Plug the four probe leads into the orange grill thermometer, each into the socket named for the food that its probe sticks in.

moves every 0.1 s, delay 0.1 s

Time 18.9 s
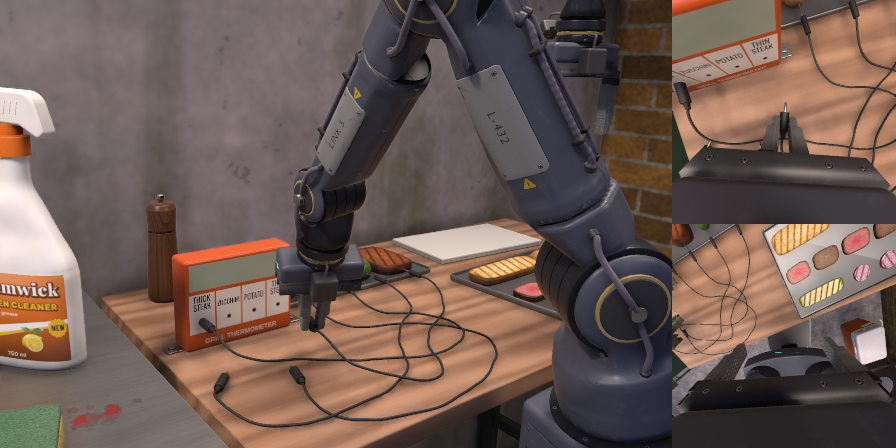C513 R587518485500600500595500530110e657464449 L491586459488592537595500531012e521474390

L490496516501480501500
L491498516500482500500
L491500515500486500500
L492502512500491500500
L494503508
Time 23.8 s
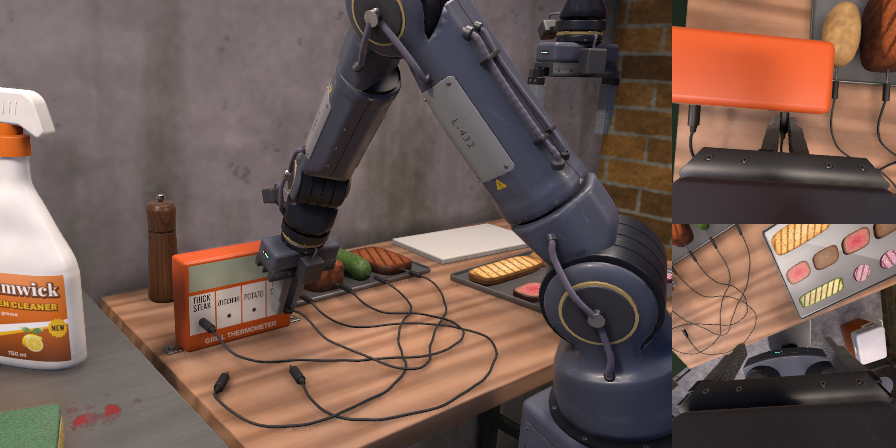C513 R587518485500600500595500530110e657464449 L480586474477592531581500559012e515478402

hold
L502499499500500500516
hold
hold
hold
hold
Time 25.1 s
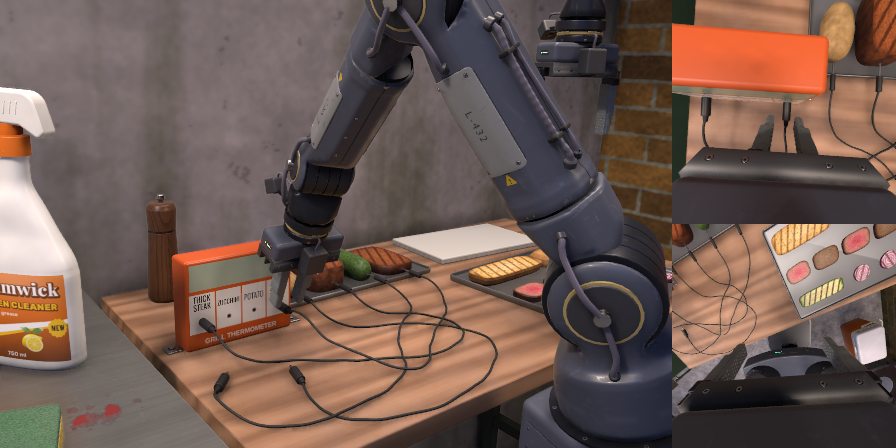C513 R587518485500600500595500530110e657464449 L482581468478592532582500557028e519475398

L511498450500511500500
L511502449500512500500
L511503453500512500500
L510505458500509500500
L508506466
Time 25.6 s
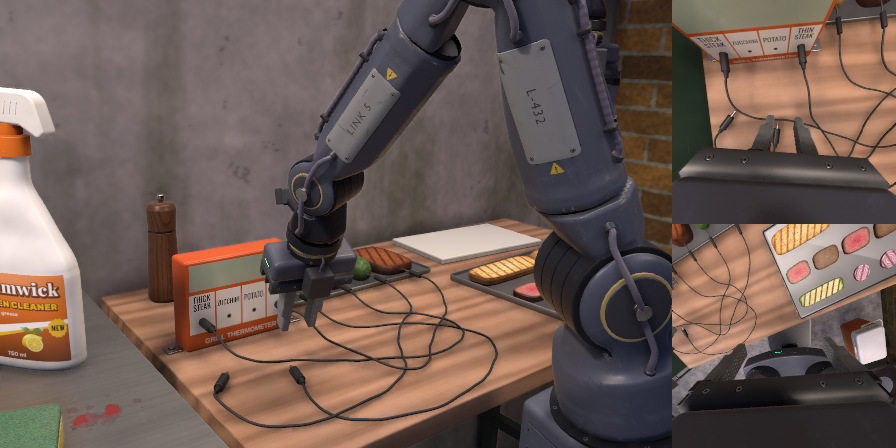C513 R587518485500600500595500530110e657464449 L487581444484592536592500540028e532469386

L506506475
L504505483
L502503489
L502501493
L502500496
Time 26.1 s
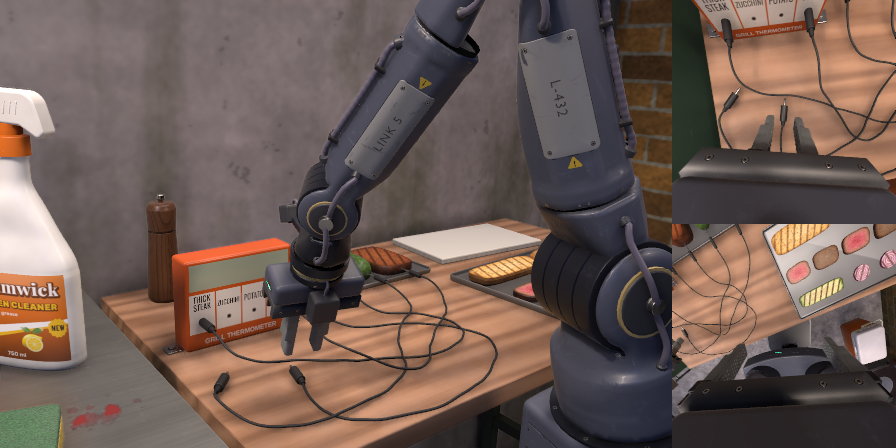C513 R587518485500600500595500530110e657464449 L489584434485592536592500538028e536467386

hold
hold
L501500500
L500502501
L500506503
L499513504
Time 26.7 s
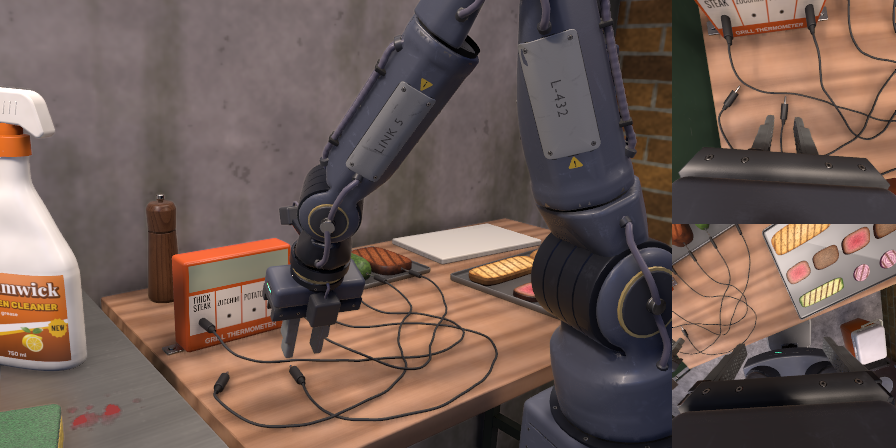C513 R587518485500600500595500530110e657464449 L489585434485592536592500538028e534468385

L499519506
L499519506
L499516506
L499512503
L500509502
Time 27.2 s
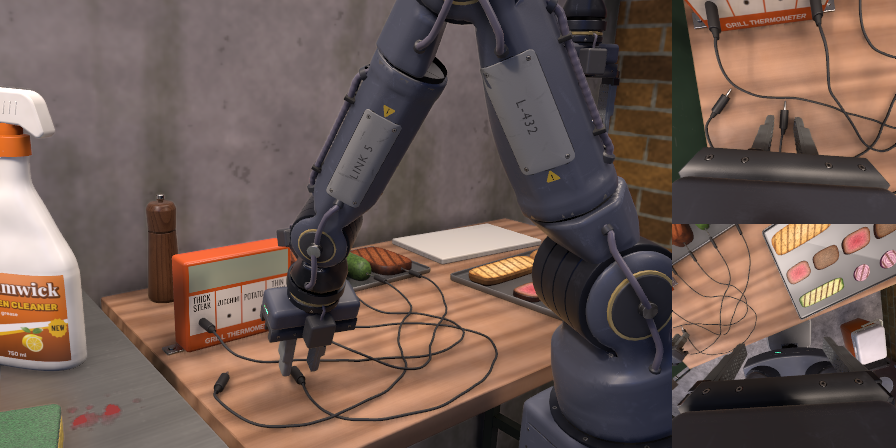C513 R587518485500600500595500530110e657464449 L488593437485592536592500538028e525472385

L501505500
hold
L502499499
L502498500500500500472
hold
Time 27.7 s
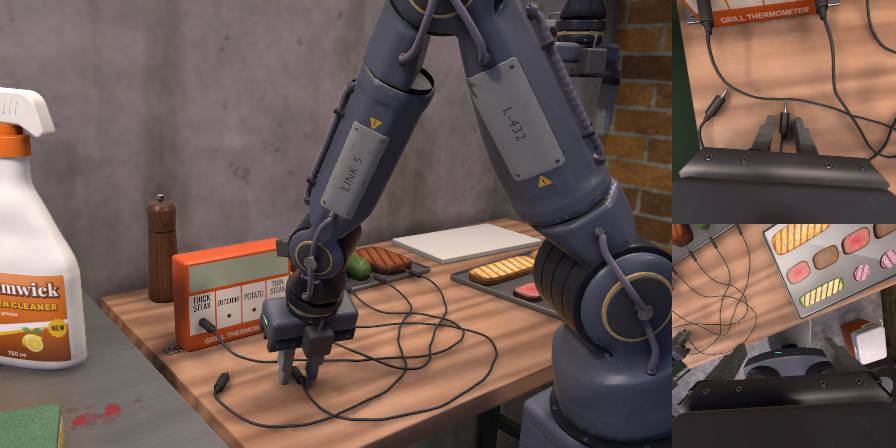C513 R587518485500600500595500530110e657464449 L488596438485592536592500538028e522474385

L501499499
hold
hold
hold
hold
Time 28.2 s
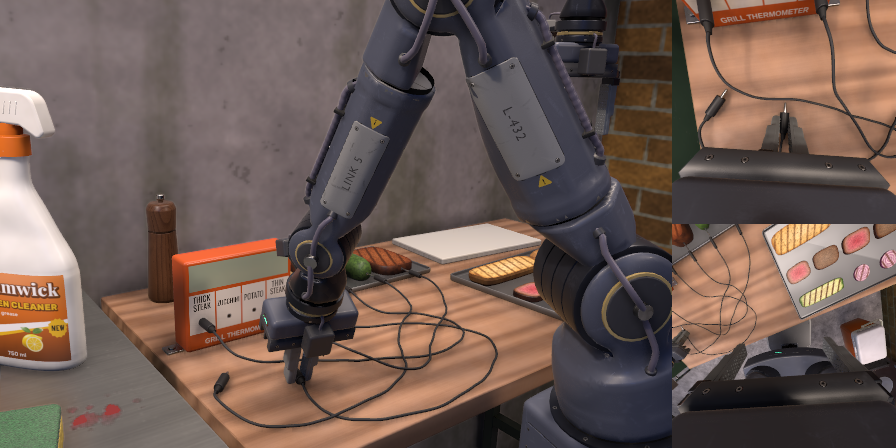C513 R587518485500600500595500530110e657464449 L488596438485592536592500538011e522474385

hold
L502494497
L502487496
L500479502500498500500
L496475512500496500500
L489480526500493500500
L483488536500490501500
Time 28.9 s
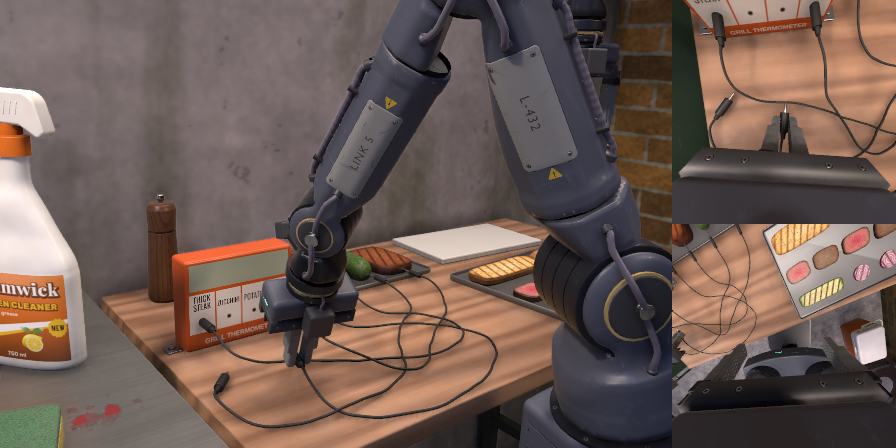C513 R587518485500600500595500530110e657464449 L487587440484592535591500542011e528470387

L481493542500488501500
L481493542501487501500e483509521
L484496533501490500500e485509518
L487500524501494500500
L493502515
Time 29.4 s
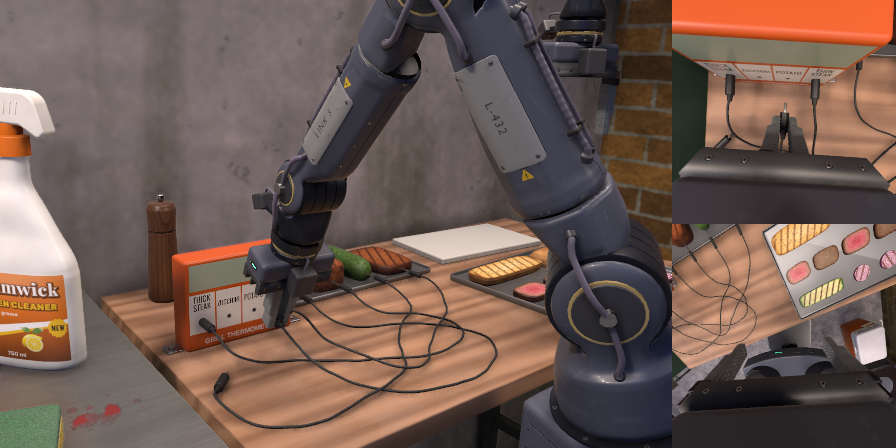C513 R587518485500600500595500530110e657464449 L477585459477592532582500558011e521474397

L496502509
L498501504500499500500
L499501502
L500500501
hold
